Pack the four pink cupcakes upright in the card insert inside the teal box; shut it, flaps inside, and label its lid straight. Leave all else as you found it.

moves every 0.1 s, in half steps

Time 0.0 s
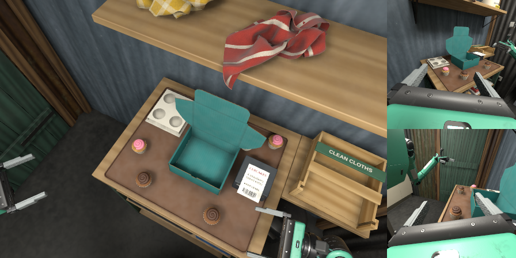C562 R542684269404507526524474594110e594733179 L394671305587507548547514413110e354732213

R500498497 L500498497
R500494497 L500494497
R501484498e500486500 L501484498e500486500
R501470498e498470499 L501470498e503470500
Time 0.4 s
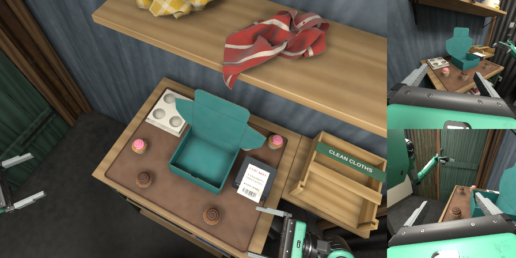C562 R542682269404507526524474594110e595732179 L394669305587507548547514413110e354731213

R500458497e500460500 L500458497e500458500
R500450497e504456505 L500448497e495454504
R501448498e505456506 L501446498e494454505
R501454498e503458502 L501452498e498458503
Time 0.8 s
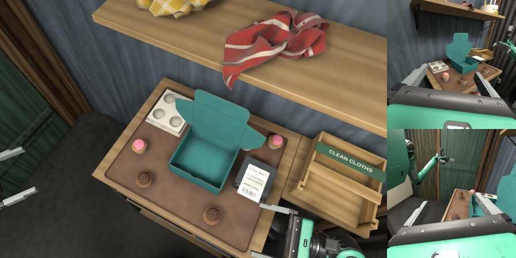C562 R542671269404508526524474594110e595722180 L394658305587507548547514413110e353721214

R500460497e500460500 L500460497e500462500
R500460497e500462500 L500460497e501462498
R500460497e497462500 L500460497e501462498
R501460498e499460502 L500460497e502460501
